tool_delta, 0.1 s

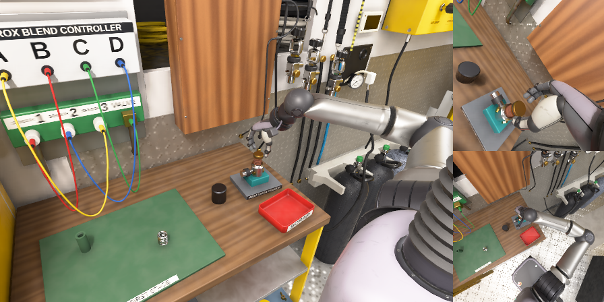R 108 422 665, 1 100 0, -65 1 76, 39, tips 13 14 105, 20 66 105, 5 65 105, -8 34 56. Base. Camera 553, 1 54 84, 100 -3 0

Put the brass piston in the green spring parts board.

R500500514500500500492t500505500i500495500m500495500r500500500
